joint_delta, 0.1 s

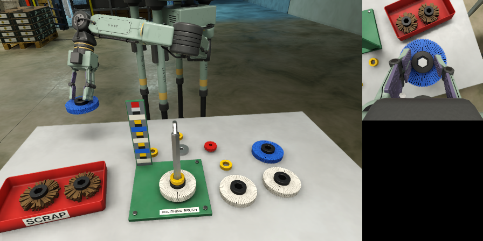R joints 40 109 80 105 102 99 83, 268 -561 225, 37 -40 -84, -73 -68 0, 47. Torso joints 616. Base. Camera 1049 -675 563, -69 47 -54, 58 82 -3

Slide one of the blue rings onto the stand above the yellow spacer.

R469531455477465522538491 B500500500
